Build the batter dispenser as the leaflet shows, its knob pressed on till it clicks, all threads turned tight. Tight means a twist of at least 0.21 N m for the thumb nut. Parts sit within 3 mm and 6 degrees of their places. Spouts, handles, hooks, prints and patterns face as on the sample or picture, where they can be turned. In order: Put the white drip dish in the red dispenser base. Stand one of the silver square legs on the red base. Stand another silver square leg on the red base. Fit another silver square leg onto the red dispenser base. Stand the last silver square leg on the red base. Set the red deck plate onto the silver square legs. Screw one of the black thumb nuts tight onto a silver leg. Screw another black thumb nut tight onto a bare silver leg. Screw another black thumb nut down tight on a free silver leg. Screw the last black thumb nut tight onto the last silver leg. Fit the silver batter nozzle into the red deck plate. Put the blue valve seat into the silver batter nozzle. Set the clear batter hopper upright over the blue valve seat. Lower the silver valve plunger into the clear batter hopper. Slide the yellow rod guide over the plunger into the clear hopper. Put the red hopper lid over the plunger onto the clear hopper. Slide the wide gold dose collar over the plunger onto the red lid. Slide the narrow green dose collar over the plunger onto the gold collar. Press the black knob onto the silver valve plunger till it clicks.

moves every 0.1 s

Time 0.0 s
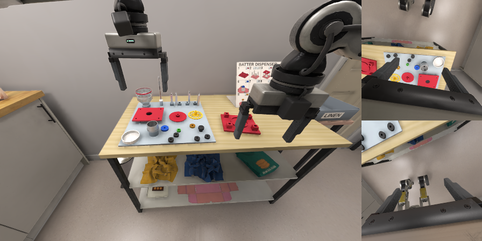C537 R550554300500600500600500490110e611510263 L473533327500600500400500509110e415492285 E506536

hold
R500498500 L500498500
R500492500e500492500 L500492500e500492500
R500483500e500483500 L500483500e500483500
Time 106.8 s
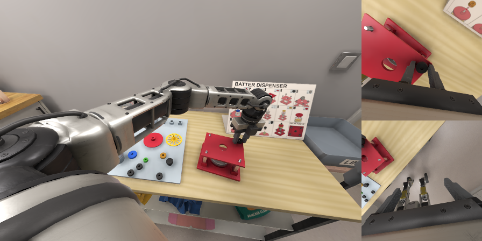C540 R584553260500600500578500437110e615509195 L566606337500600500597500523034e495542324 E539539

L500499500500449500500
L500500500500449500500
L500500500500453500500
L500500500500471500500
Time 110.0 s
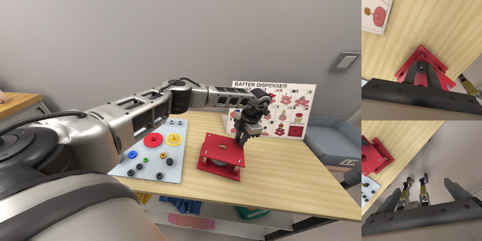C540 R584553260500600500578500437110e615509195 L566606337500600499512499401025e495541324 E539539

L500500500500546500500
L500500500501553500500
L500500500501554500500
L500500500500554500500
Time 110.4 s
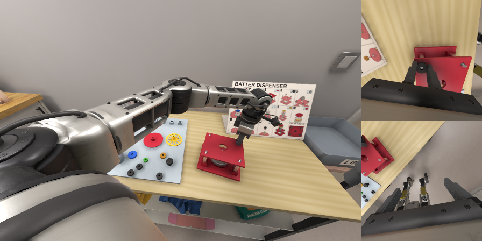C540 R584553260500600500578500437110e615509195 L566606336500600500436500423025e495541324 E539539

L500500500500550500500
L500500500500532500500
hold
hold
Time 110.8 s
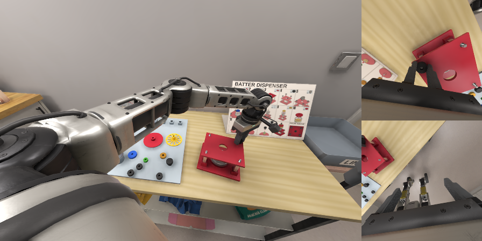C540 R584553260500600500578500437110e615509195 L566606336500600500412500452025e495541323 E539539

hold
L500500500500523500500
L500500500500546500500
L500500500500553500500
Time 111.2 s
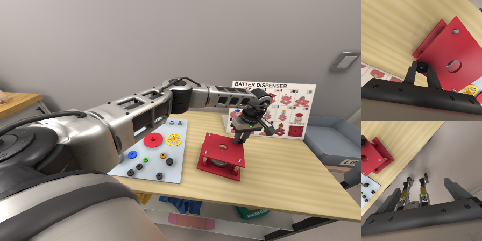C540 R584553260500600500578500437110e615509195 L566606336500600500401500485025e495541323 E539539

L500500500500554500500
L500500500500555500500
L500500500500551500500
L500500500500533500500
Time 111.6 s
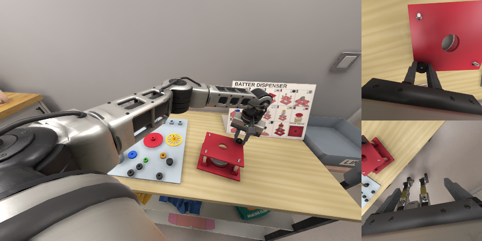C540 R584553260500600500578500437110e614509195 L566606337500600500422500563025e496541323 E539539

hold
hold
hold
L500500500500500500500
L500500500500498500500
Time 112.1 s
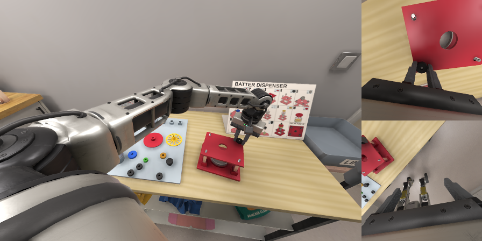C540 R584553260500600500578500437110e615509195 L566606337500600500425500566025e496541323 E539539

hold
L500500500500499500500
hold
hold
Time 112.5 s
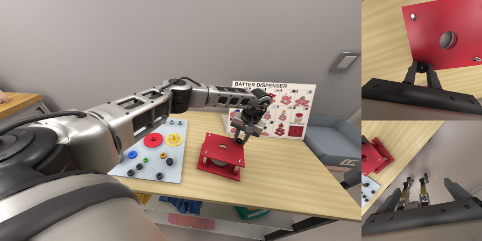C540 R584553260500600500578500437110e615509195 L566606337500600500423500564025e495541323 E539539

L500500500500500500513
hold
hold
hold
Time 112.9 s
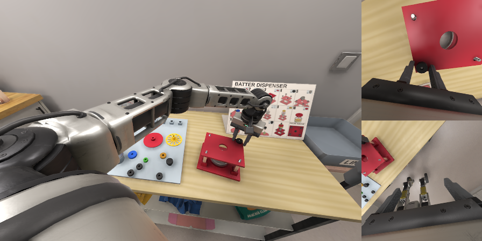C540 R584553260500600500578500437110e615509195 L566606337500600500423500564038e495541323 E539539

L500500500500488500500
L500500500500466500500
L500500500500450500500
L500500500500446500500
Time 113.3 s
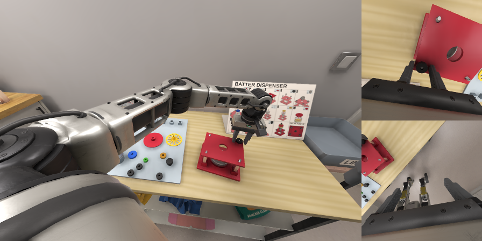C540 R584553260500600500578500437110e615509195 L566606337500600500401500515038e495541323 E539539

L500500500500446500500
L500500500500445500500
L500500500500445500500
L500500500500445500500
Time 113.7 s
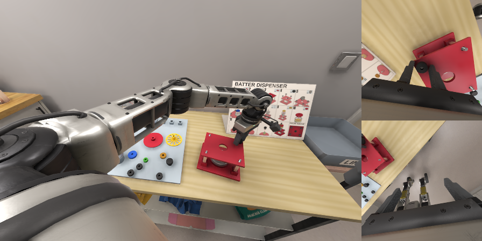C540 R584553260500600500578500437110e615509195 L566606337500600500423500437038e495541323 E539539

L500500500500445500500
L500500500500446500500
L500500500500446500500
L500500500500445500500
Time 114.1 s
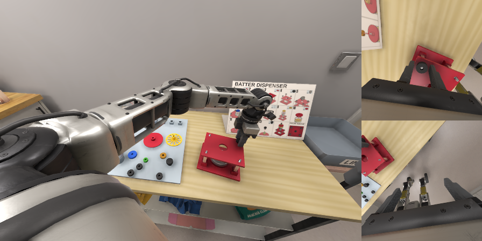C540 R584553260500600500578500437110e615509195 L566606337500600500495500400038e495542323 E539539

L500500500500445500500
L500500500500445500500
L500496500500458500500
L500488500500480500500
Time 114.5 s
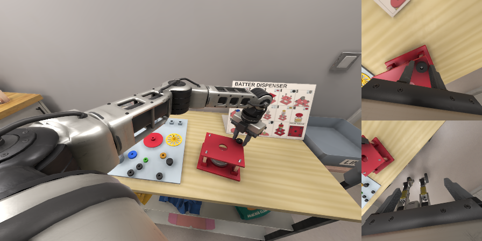C540 R584553260500600500578500437110e615509195 L566605336500600499559500420038e495542323 E539539

L496478499500493500500
L488470496500495500500
L477470493500491500500
L465479489500487500500
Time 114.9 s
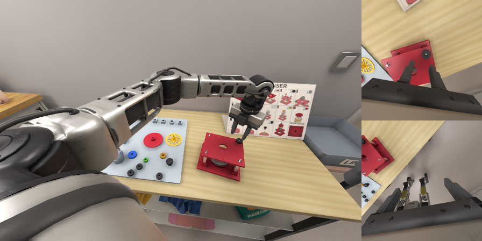C540 R584553260500600500578500437110e614509195 L558593334500600500569500427038e488536328 E539539

L458490486500484500500e458493516
L456498486500482500500e457496513
L455504486500481500500e456498510
L455508485499482501500e459504506
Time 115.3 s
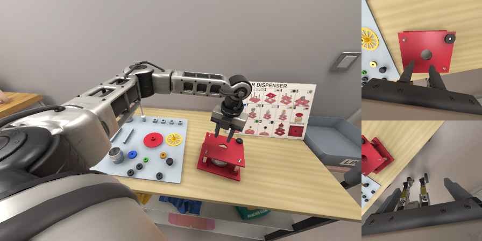C540 R584553260500600500578500437110e614509195 L539592328501600501586500449038e469534334 E539539

L456509485499482501500e459504504
L455512486499482500500
L455513485499482500500
L456512486500482501500
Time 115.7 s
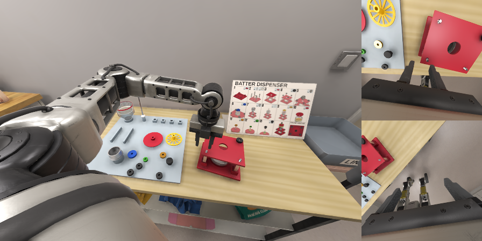C540 R584552260500600500578500437110e614508195 L522595322501600500596499471038e450535334 E539539

L456515486500482501500
L456515486499482500500
L456516485499482500500
L456518485500482501500
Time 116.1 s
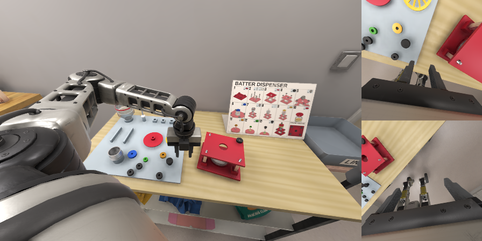C540 R584552260500600500578500437110e614508195 L500603315501600500600499502038e431538330 E539539

L456520486500482501500e460498482
L457522487500482500500
L461526487500484500500
L466530489499487500500
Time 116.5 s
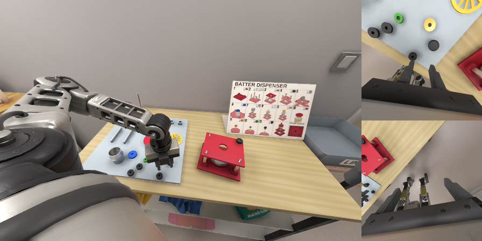C540 R584553260500600500578500437110e615509195 L481615309500600500596499527038e414539321 E539539

L476526492499490500500
L487518496500495501500
L496510499
L500505500500500500500
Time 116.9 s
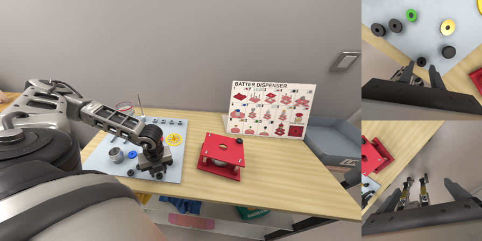C540 R584553260500600500578500437110e614509195 L476622307500600500594500534038e410539317 E539539

L500502501
L500501500
hold
hold
L500500500
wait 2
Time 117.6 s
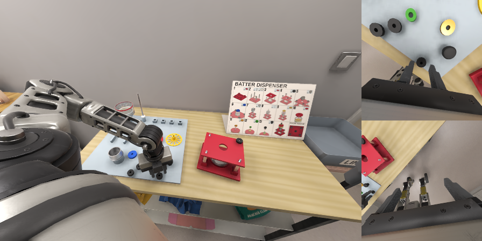C540 R584553260500600500578500437110e615509195 L476622308500600500594500534038e410540317 E539539

L500505500
L499510500
L499514500
L499515500
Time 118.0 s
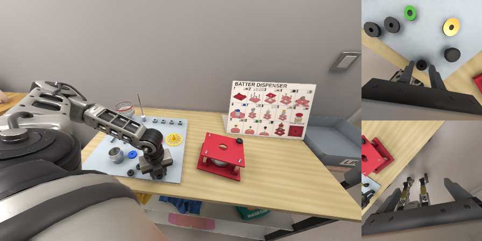C540 R584553260500600500578500437110e615509195 L476627308500600500594500534038e411541318 E539539

L500511499
hold
L500501500
L500500501500500500477
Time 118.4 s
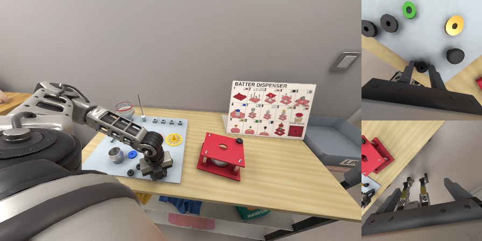C540 R584553260500600500578500437110e615509195 L476629307500600500594500534038e412542319 E539539

hold
hold
L500500500
L500499500
L500493500
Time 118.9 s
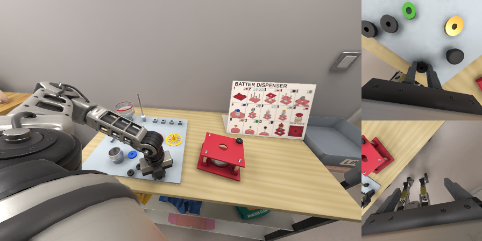C540 R584553260500600500578500437110e614509195 L476629307500600500594500534026e412542318 E539539

L502485500500499500500
L509475502500497500500
L518467504500494500500
L527466506500491500500
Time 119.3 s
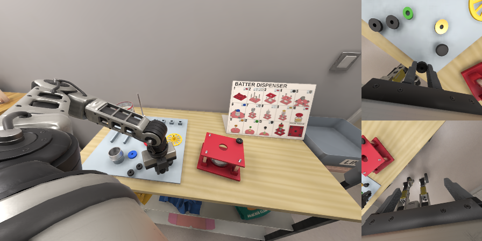C540 R584553260500600500578500437110e615509195 L482617309500600500592500540026e413540319 E539539

L534470509500489500500
L539474510500487500500e536499521
L542477510500487500500e541497521
L543480511500486500500
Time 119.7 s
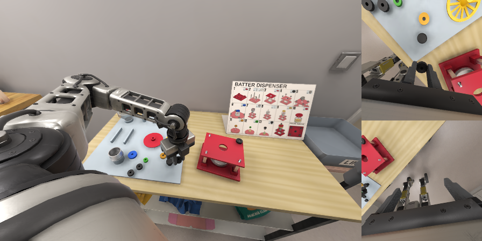C540 R584553260500600500578500437110e615509195 L499606313500600500582500557026e427540328 E539539

L544482511500486500500
L544484511500486500500
L544486511500485500500
L543490511500486499500
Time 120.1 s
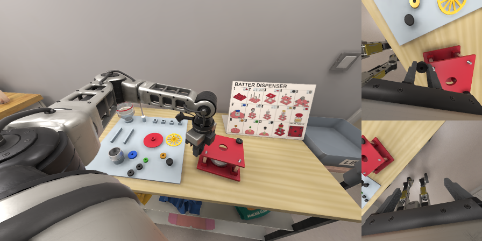C540 R584553260500600500578500437110e615509195 L519599318500600500567500574026e446540333 E539539

L539494510500488499500
L526500506500492500500
L512504503501496500500
L504505502
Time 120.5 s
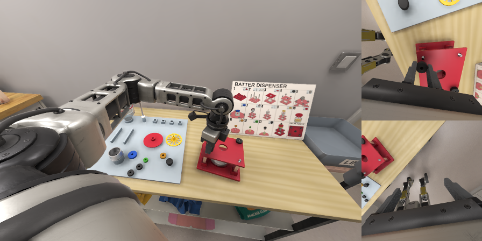C540 R584553260500600500578500437110e615509195 L528599320500600500559500581026e458540334 E539539

L501503501
L500502500
hold
hold
hold
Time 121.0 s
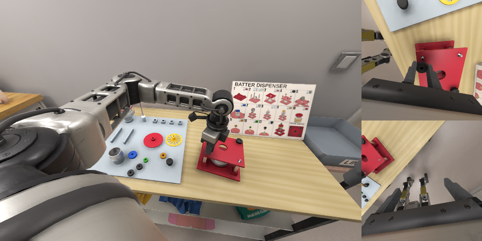C540 R584553260500600500578500437110e615509195 L529600321500600500559500581026e458541334 E539539

L500500500500499500500
hold
hold
L496503503500498500500
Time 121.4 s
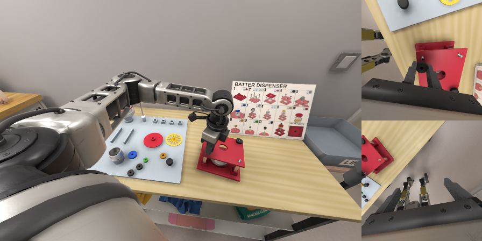C540 R584553260500600500578500437110e615509195 L528600321500600500558500582026e458541334 E539539

L492505505500495500500
L493507504500494500500
L497508502500494500500
L499508501500494500500
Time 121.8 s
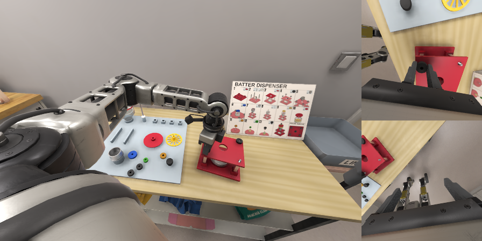C540 R584553260500600500578500437110e615509195 L526603322500600500550500586026e455542334 E539539

L500507500500495500500e501500500
L500507500500497500500
L500506500500502500500
L500504500500523500500
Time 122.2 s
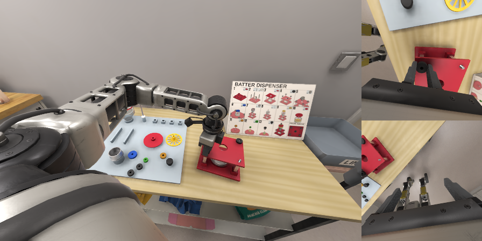C539 R584553260500600500578500437110e615509195 L526605322500600500552500585026e455542334 E539539

L500504500500544500500
L500504500500553500500
L500504500500555500500
L500504500500556500500e500494501
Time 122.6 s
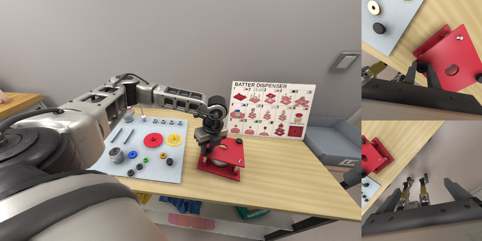C539 R584553260500600500578500437110e615509195 L526605322500600500597500523026e456542334 E539539

L500504500500556500500
L500503500500556500500
L500503500500555500500
L500503500500555500500
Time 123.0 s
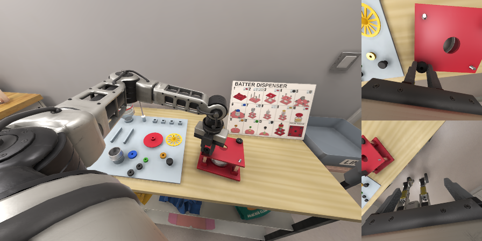C539 R584553260500600500578500437110e615509195 L526605322500600500583500444026e456539334 E539539

L500503500500556500500
L500503500500556500500
L500503500500556500500e502497500
L500503500500556500500
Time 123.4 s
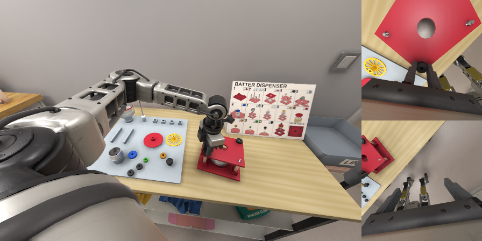C539 R584553260500600500578500437110e615509195 L526605322500600500513500401026e456539334 E539539

L500503500500555500500
L500503500500555500500
L500503500500556500500
L500503500500556500500e502497500
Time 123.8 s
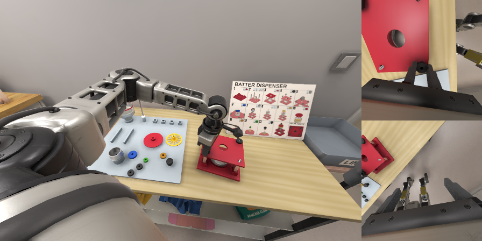C539 R584553260500600500578500437110e615509195 L526605322500600500435500424026e456538334 E539539

L500503500500556500500
L500503500500555500500
L500503500500555500500
L500503500500556500500
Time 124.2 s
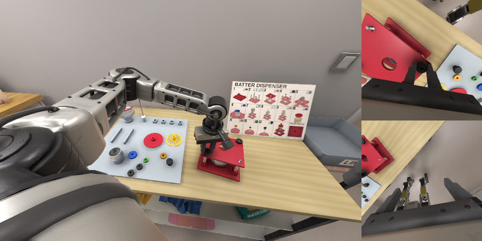C539 R584553260500600500578500437110e615509195 L526606322500600500400500496026e456537334 E539539

L500503500500556500500e502497500
L500503500500556500500
L500503500500556500500
L500502499500555500500
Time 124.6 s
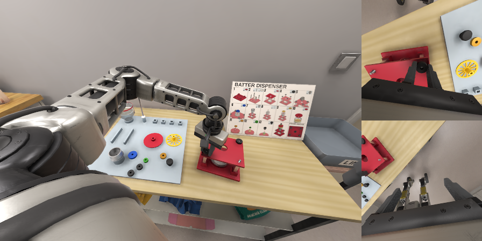C539 R584553260500600500578500437110e615509195 L526606322500600500430500572026e457536335 E539539

L500502499500555500500
L500502500500556500500e502497500
L500502500500552500500
L500502500500533500500
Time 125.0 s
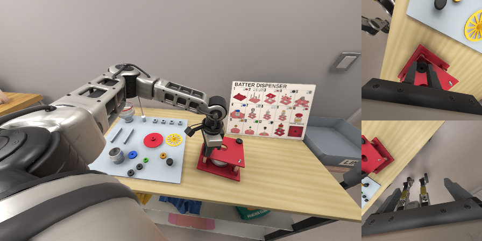C539 R584553260500600500578500437110e615509195 L526606322500600501499499600026e457535335 E539539

hold
hold
hold
L500502500500501500510
L500502500500501500508
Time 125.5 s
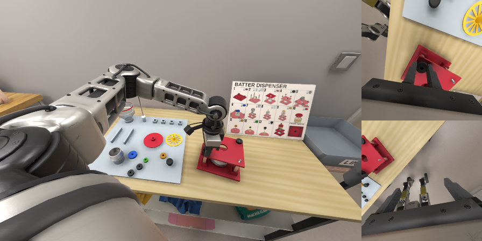C539 R584553260500600500578500437110e615509195 L526606322500600500503499600026e457534335 E539539

hold
hold
L500500500500487500500
L500500500500465500500
